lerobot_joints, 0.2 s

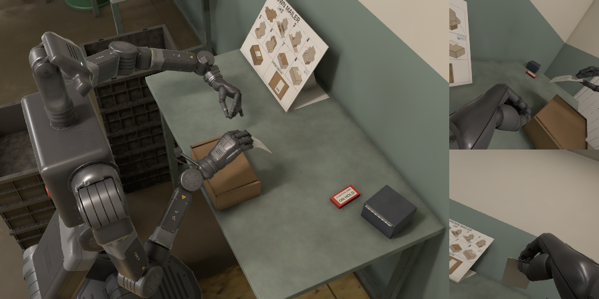R joints 2 7 -35 116 -56 -25 67, 472 -2 220, 84 32 -44, 46 -1 89, 0, tips 15 43 124, 21 53 125, 4 57 124, -13 54 121, -27 52 109. L joints 59 43 -76 52 -29 64 149, 517 207 118, -41 -78 -47, -88 47 0, 0, tips 15 -41 124, 21 -51 126, 4 -50 125, -12 -51 122, -28 -90 109. Torso joints 354. Base. Camera 12 -973 1415, 25 61 -76, 91 -41 -3
{"right_j1.pos": 2.4, "right_j2.pos": 7.5, "right_j3.pos": -34.8, "right_j4.pos": 115.9, "right_j5.pos": -56.2, "right_j6.pos": -25.2, "right_j7.pos": 66.6, "right_grip.pos": 0, "right_thumb_x.pos": 15.2, "right_thumb_y.pos": 42.8, "right_thumb_z.pos": 123.5, "right_index_x.pos": 21.2, "right_index_y.pos": 53.0, "right_index_z.pos": 125.2, "right_middle_x.pos": 3.7, "right_middle_y.pos": 56.5, "right_middle_z.pos": 124.5, "right_ring_x.pos": -12.7, "right_ring_y.pos": 53.6, "right_ring_z.pos": 121.2, "right_little_x.pos": -27.4, "right_little_y.pos": 51.8, "right_little_z.pos": 109.3, "left_j1.pos": 58.6, "left_j2.pos": 43.1, "left_j3.pos": -75.9, "left_j4.pos": 51.7, "left_j5.pos": -28.6, "left_j6.pos": 64.1, "left_j7.pos": 149.4, "left_grip.pos": 0, "left_thumb_x.pos": 14.6, "left_thumb_y.pos": -41.2, "left_thumb_z.pos": 124.3, "left_index_x.pos": 21.3, "left_index_y.pos": -51.0, "left_index_z.pos": 125.7, "left_middle_x.pos": 4.0, "left_middle_y.pos": -49.6, "left_middle_z.pos": 124.7, "left_ring_x.pos": -12.0, "left_ring_y.pos": -51.1, "left_ring_z.pos": 121.6, "left_little_x.pos": -27.7, "left_little_y.pos": -90.2, "left_little_z.pos": 108.9, "t1.pos": 354.3, "forward.pos": 0.0, "left.pos": 0.0, "turn_left.pos": 0.0}

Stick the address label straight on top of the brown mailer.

{"right_j1.pos": 2.5, "right_j2.pos": 7.6, "right_j3.pos": -34.6, "right_j4.pos": 115.8, "right_j5.pos": -56.0, "right_j6.pos": -25.1, "right_j7.pos": 66.7, "right_grip.pos": 0, "right_thumb_x.pos": 17.2, "right_thumb_y.pos": 49.6, "right_thumb_z.pos": 121.4, "right_index_x.pos": 20.5, "right_index_y.pos": 45.7, "right_index_z.pos": 123.0, "right_middle_x.pos": 3.9, "right_middle_y.pos": 53.8, "right_middle_z.pos": 123.4, "right_ring_x.pos": -12.7, "right_ring_y.pos": 54.4, "right_ring_z.pos": 121.2, "right_little_x.pos": -27.4, "right_little_y.pos": 51.8, "right_little_z.pos": 109.3, "left_j1.pos": 58.8, "left_j2.pos": 42.8, "left_j3.pos": -76.0, "left_j4.pos": 51.4, "left_j5.pos": -28.7, "left_j6.pos": 64.0, "left_j7.pos": 149.5, "left_grip.pos": 0, "left_thumb_x.pos": 14.7, "left_thumb_y.pos": -44.3, "left_thumb_z.pos": 123.3, "left_index_x.pos": 20.6, "left_index_y.pos": -48.2, "left_index_z.pos": 124.5, "left_middle_x.pos": 4.1, "left_middle_y.pos": -48.9, "left_middle_z.pos": 124.4, "left_ring_x.pos": -12.1, "left_ring_y.pos": -51.3, "left_ring_z.pos": 121.6, "left_little_x.pos": -27.4, "left_little_y.pos": -89.9, "left_little_z.pos": 108.9, "t1.pos": 354.4, "forward.pos": -39.4, "left.pos": 19.9, "turn_left.pos": 0.1}
